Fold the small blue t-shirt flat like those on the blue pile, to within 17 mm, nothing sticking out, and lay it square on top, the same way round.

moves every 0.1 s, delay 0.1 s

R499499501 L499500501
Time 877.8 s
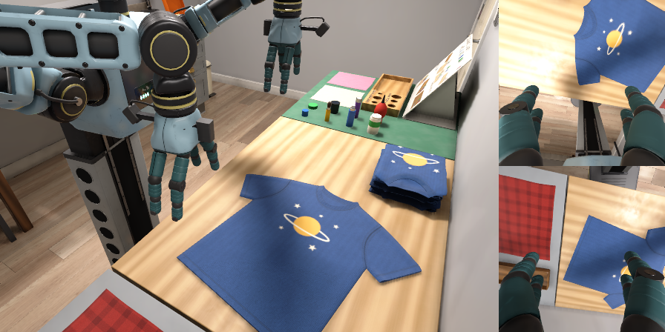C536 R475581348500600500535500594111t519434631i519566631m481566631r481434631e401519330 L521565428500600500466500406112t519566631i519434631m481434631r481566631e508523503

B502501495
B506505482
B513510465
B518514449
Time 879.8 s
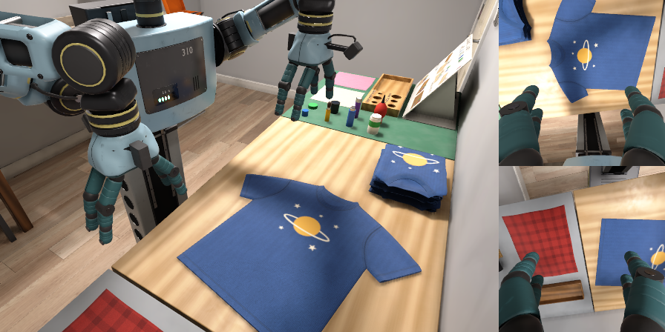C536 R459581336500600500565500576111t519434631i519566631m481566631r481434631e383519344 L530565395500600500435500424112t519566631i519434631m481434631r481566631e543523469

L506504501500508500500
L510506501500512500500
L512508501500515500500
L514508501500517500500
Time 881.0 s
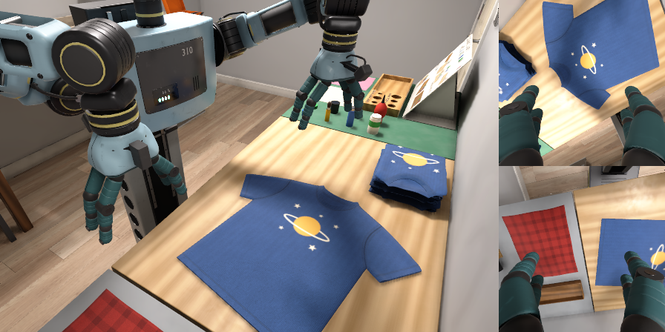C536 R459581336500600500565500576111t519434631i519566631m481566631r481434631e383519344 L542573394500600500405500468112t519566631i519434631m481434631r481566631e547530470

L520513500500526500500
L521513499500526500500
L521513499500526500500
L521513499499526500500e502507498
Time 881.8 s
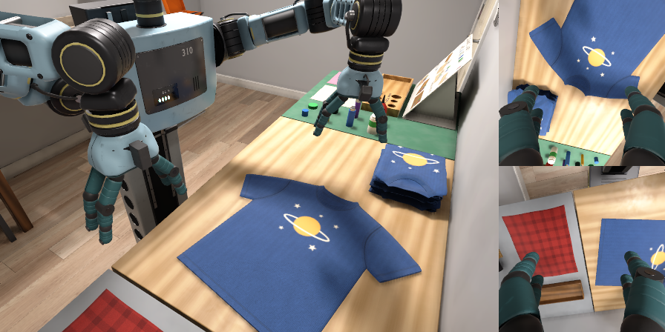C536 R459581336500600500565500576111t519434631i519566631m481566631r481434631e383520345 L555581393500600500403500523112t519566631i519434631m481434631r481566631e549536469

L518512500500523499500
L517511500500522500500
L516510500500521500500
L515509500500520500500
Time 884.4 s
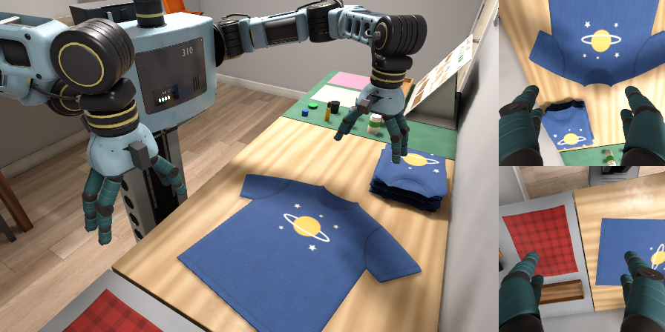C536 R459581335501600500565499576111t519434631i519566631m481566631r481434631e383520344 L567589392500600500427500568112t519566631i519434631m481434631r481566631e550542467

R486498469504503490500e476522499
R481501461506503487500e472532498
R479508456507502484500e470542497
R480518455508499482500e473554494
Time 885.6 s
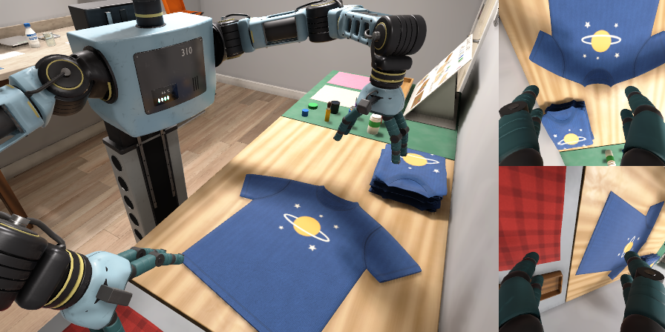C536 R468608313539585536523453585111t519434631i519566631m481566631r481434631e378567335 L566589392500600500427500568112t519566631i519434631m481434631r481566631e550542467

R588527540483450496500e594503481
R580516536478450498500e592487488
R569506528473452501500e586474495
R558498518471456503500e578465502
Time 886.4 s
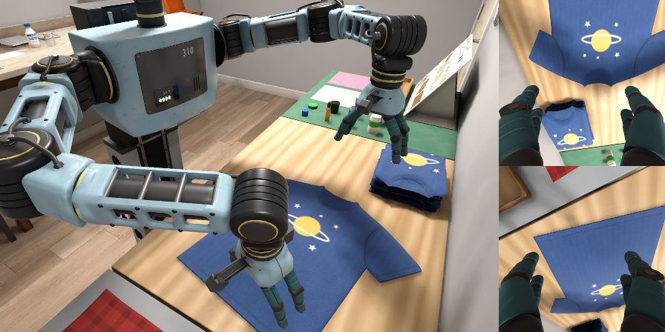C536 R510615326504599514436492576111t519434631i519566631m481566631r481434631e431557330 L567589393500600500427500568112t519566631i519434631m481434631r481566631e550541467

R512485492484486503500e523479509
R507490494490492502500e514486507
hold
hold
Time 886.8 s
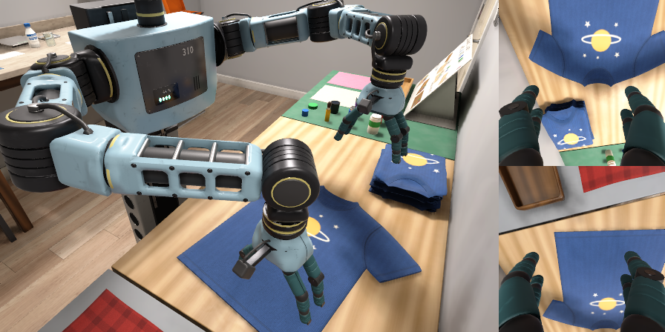C536 R513612323500600501427499568111t519434631i519566631m481566631r481434631e436552332 L567589393500600500427500568112t519566631i519434631m481434631r481566631e550541467

hold
R499499501
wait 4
R498499502
hold
hold
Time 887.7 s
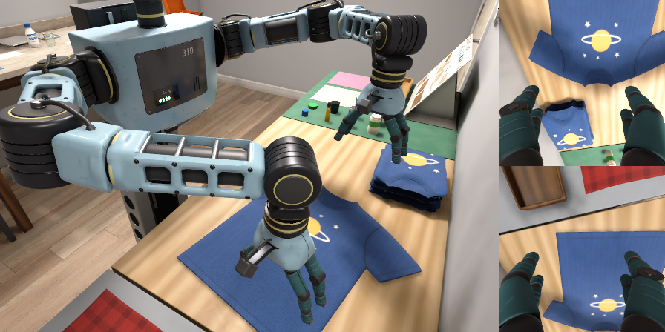C536 R513612323500600500427500568111t519434631i519566631m481566631r481434631e437551333 L567589393500600500427500568112t519566631i519434631m481434631r481566631e550542467

hold
Rt500501500i500499500m500499500r500501500 L499500501t500499500i500501500m500501500r500499500
R499502501t500512500i500488500m500488500r500512500 L499504501t500488500i500512500m500512500r500488500
R499504501 L500509500
R499507501t500511500i500489500m500489500r500511500 L500513500t500489500i500511500m500511500r500489500
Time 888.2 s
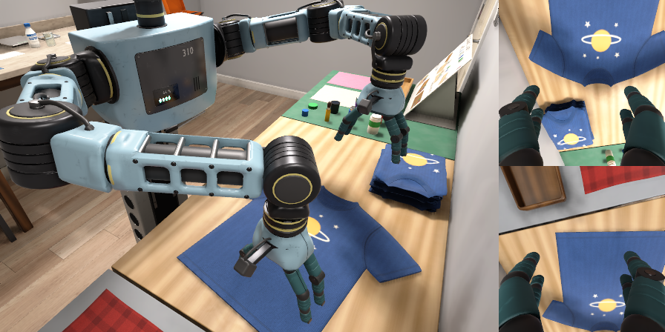C536 R513612323500600500427500568109t519437632i519563632m481563632r481437632e436551333 L567589393500600500427500568110t519563631i519437631m481437631r481563631e550542467

R499508501t500511499i500490499m500490499r500510499 L501517500t500489500i500511500m500511500r500489500
R499510501t500511500i500489500m500489500r500511500 L501519499t500489500i500511500m500511500r500489500
R499511501t500511500i500489500m500489500r500511500 L501521499t500489500i500511500m500511500r500489500
R499513501t500512500i500489500m500489500r500511500 L501523499t500489500i500511500m500511500r500489500
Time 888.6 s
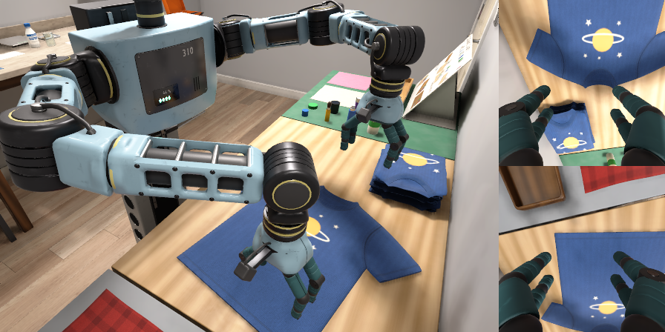C536 R513614323500600500427500568076t519455631i519547631m481547631r481453631e437553333 L567594392500600500427500568076t519545631i519453632m481453632r481547631e551544467

R499513501t500511500i500489500m500489500r500511500 L501525499t500489500i500511500m500511500r500489500
R499514501t500505500i500491500m500491500r500509500 L502526499t500496500i500510500m500510500r500490500
R499514501t500503500i500495500m500495500r500505500 L502528499t500496500i500504500m500504500r500496500
R499515501t500503499i500497499m500497499r500503499 L502528499
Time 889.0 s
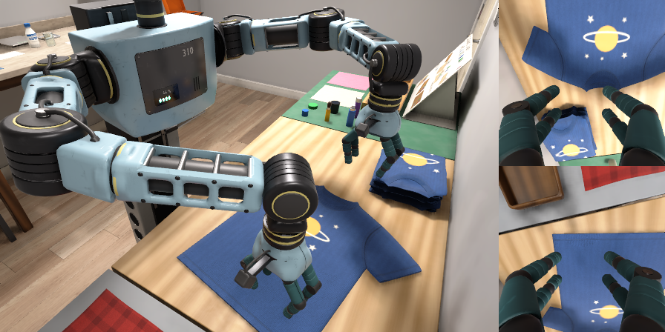C536 R513618323500600500427500568055t519465631i519537631m481537631r481463631e437554333 L568601391500600500427500568055t519535631i519463632m481463632r481537632e551547467

R499516501t500510498i500488498m500488498r500512498 L502529499t500492499i500508499m500508499r500492499
R499516501t500503499i500494499m500494499r500506499 L502529499t500499499i500501499m500501499r500499499
R499516501t500498500i500501500m500501500r500499500 L502530499t500501500i500501500m500501500r500499500
R499516501t500495501 L502530499
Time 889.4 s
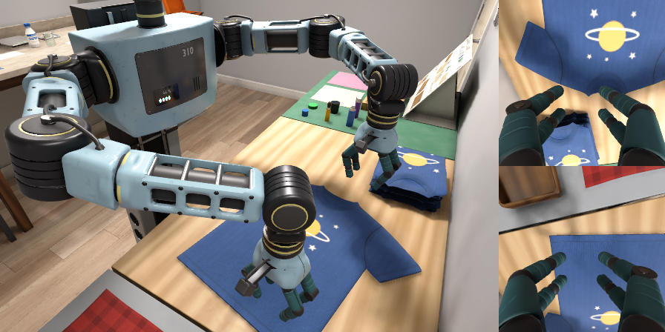C536 R513623323500600500427500568040t519472630i519528630m481528630r481472630e437556333 L569610391500600500427500568045t519530631i519469631m481469631r481531631e551551466

R499515501 L502530499e498510493
R499515501 L502529499e498510494
R499515501 L502528498
R499514501 L502527498
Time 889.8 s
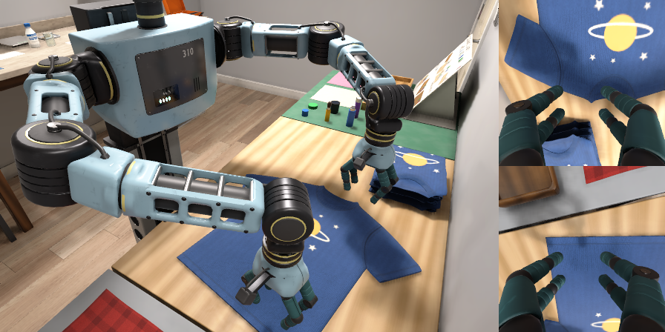C536 R513628323500600500427500568049t519467631i519533631m481533631r481467631e438559333 L570620390500600500427500568050t519533631i519467631m481467631r481533631e551555464

R499514502 L502527499
R499513502 L501526499
R499513501 L501524499
R499512501 L501522499
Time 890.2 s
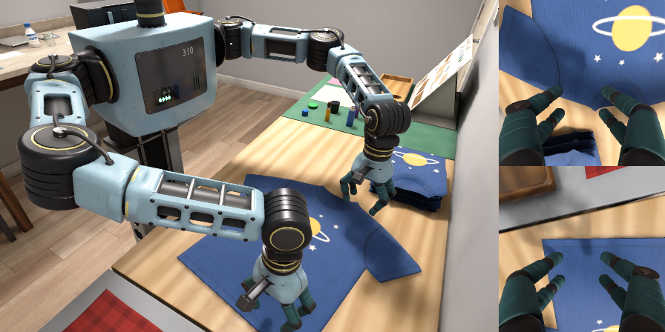C536 R513633323500600500427500568049t519467631i519533631m481533631r481467631e438560333 L571629389500600500427500568050t519533631i519467631m481467631r481533631e551558462

R499511501 L501520500
R499509501 L501518500
R499508501 L500515500499500500500
L500510500
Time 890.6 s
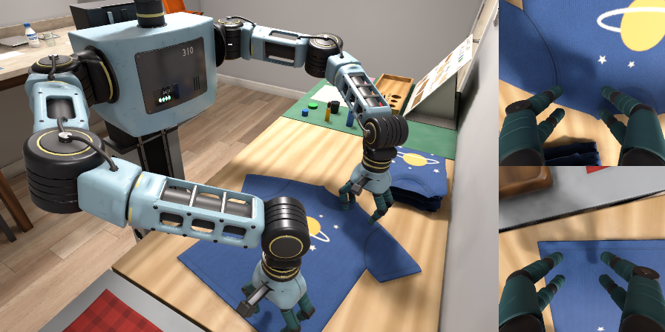C536 R513637323500600500427500568049t519467631i519533631m481533631r481467631e439563334 L571636389500600500427500568050t519533631i519467631m481467631r481533631e550562460

R499503501
hold
hold
hold
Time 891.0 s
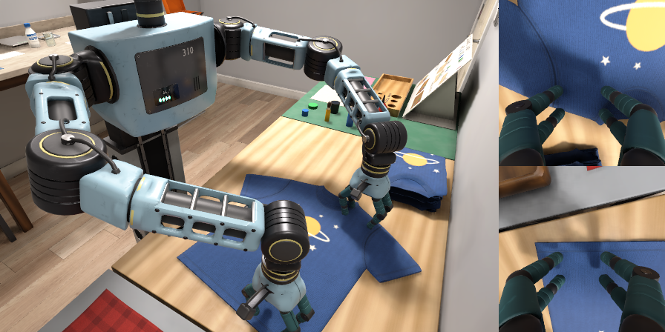C536 R513638324500600500427500568049t519467631i519533631m481533631r481467631e439563334 L571638389500600500427500568050t519533631i519467631m481467631r481533631e550563460

R499500501 L499500501
R499503501 L499503501
R499507501 L499507501
R499510501 L499510501
R499511501 L500511501
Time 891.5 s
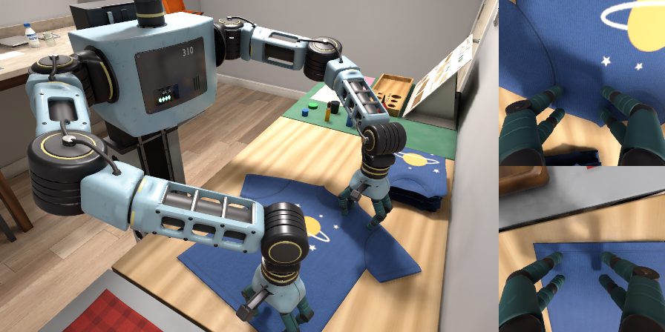C536 R513640324500600500427500568049t519467631i519533631m481533631r481467631e439563334 L571640389500600500427500568050t519533631i519467631m481467631r481533631e549564460

R499510501 L499510501
R499508501 L499508501
R499506501 L499506501
R499504501 L499505501
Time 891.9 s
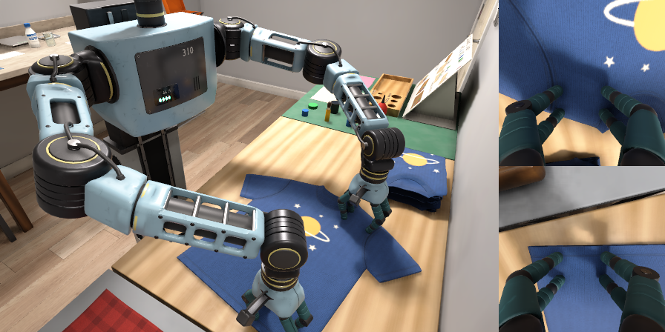C536 R513643324500600500427500568049t519467631i519533631m481533631r481467631e440565334 L572642389500600500426500568050t519533631i519467631m481467631r481533631e549565459

L499504501
L499503501
R500503500i500501501m500501501
Rr500500501
R500502501t500500501 L499502500r500501500
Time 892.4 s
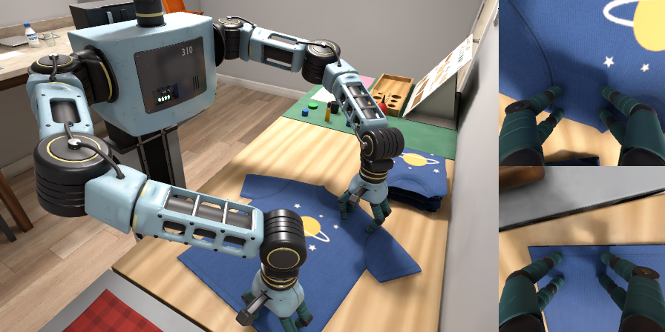C536 R513643324500600500427500568049t519467631i519533631m481533631r481467631e440565335 L571642389500600499427500568050t519533631i519466631m481466631r481533631e549566459

Rr500500501 Li500501500m500501500
R499502501 Li500501499m500501499
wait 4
Rm500501500 Lt500501500
R499502501i500501500
Rt500500499 Li500500501m500500501r500501500
hold
hold
Rt500503500i500495500m500495500r500505499 Lt500497500i500505500m500505500r500495500
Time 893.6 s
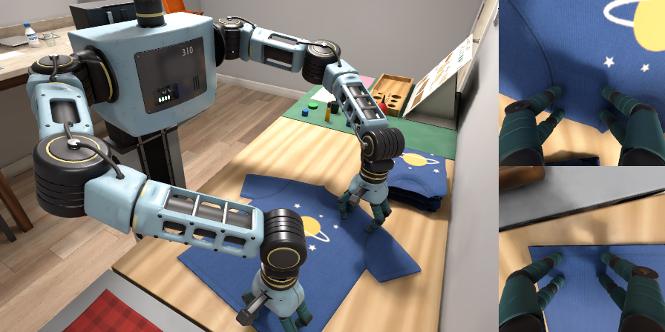C536 R513643324500600500427500568049t519467631i519533631m481533631r481467631e440565334 L571643389500600500427500568050t518533631i519467631m481467631r481533631e549566459

Rt500509499i500487498m500487498r500514497 Lt500490498i500515497m500515497r500485497
Rt500514498i500479495m500479495r500522495 Lt500484496i500523494m500523494r500476494
Rt500512497i500481495m500481495 L500502501t500486497i500519495m500519495r500481495
Rt500508499i500489498m500489498r500510498 Lt500492499i500510498m500509498r500490498
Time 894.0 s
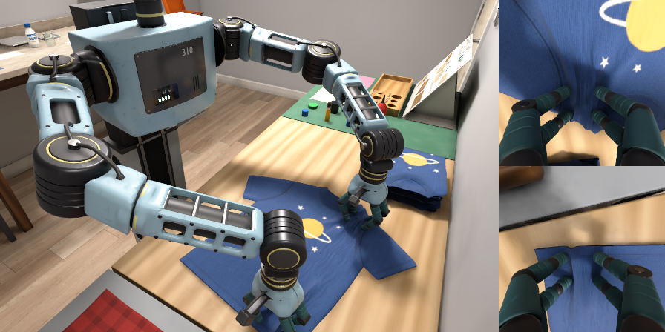C536 R513643324500600500427500568021t519479629i519516628m481516628r481484628e440565334 L571643389500600500427500568018t518519628i519485627m481485627r481515627e549566459

R499501501i500497500m500497500r500503500 Lt500497501i500501501m500501501r500498501
R499501501t500501502i500502502m500502502r500499502 L499501501t500500502i500497503m500497503r500502503
Ri500503502m500503502r500498502 Lr500503503
Ri500503502m500503502r500498502 Li500497502m500497502
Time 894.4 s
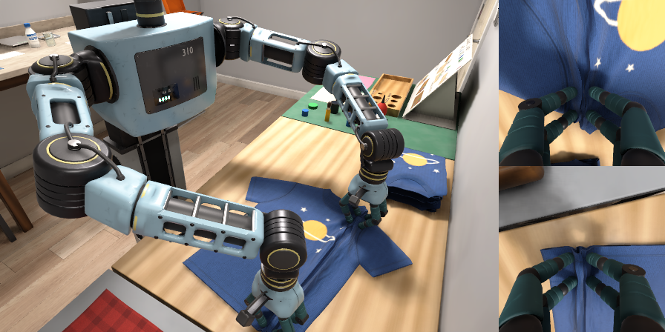C536 R513643324500600500427500568015t519482629i519514628m481514628r481486628e440565334 L571643389500600499427500568014t519517629i519486628m481486628r481514628e549566459

R500503500 Lt500501501
Ri500502501m500502501r500498501 L500503501r500503501
Ri500502501m500502501 Lt500501501i500498501m500498501
Rt500498501i500503501m500503501r500497501 Lt500502501i500497501m500497501r500504501
R499502501t500495501i500506501m500506501r500493501 Lt500506501i500493501m500494501r500507501
Rt500491501i500510501m500510501r500490501 Lt500509502i500490502m500490502r500511502
